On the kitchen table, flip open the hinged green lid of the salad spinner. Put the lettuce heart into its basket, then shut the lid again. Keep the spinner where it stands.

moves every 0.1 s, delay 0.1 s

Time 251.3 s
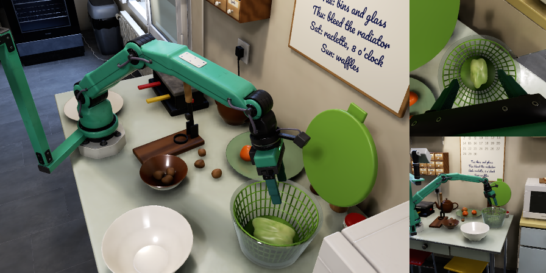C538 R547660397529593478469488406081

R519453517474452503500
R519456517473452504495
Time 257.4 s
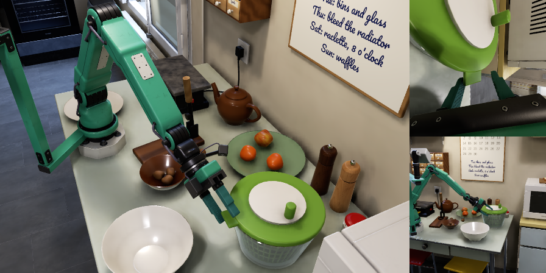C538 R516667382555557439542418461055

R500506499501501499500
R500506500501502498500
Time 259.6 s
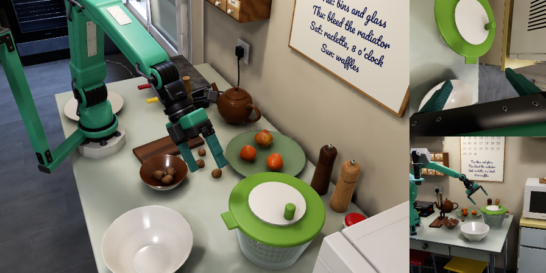C538 R503639396542578453552437442110

hold
hold
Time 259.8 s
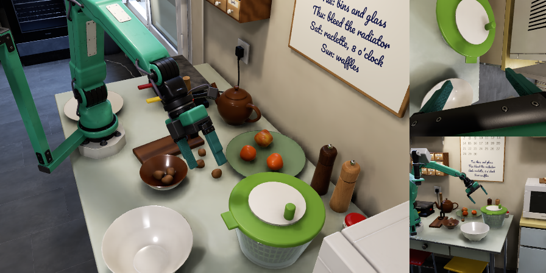C538 R503638396541579454553438442110

R500500500500500500500
hold
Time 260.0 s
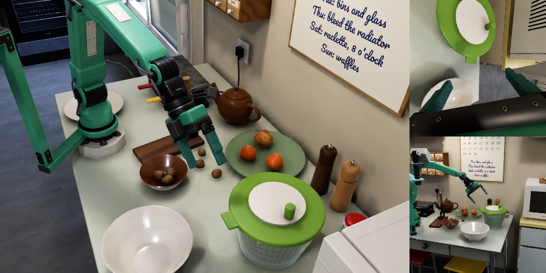C538 R503638396541579454553438442110

hold
hold
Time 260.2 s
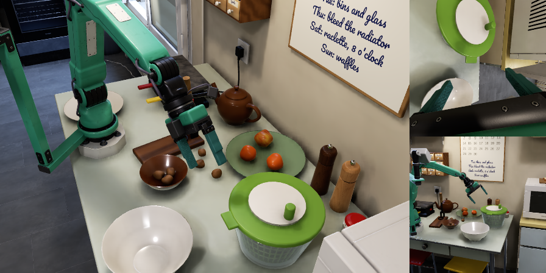C538 R503638396541579454553438442110

hold
hold
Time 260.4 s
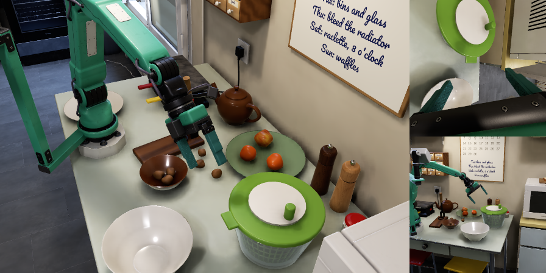C538 R503638396541579454553438442110

hold
hold
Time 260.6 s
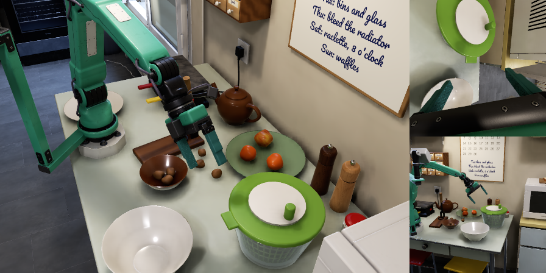C538 R503638396541579454553438442110

done
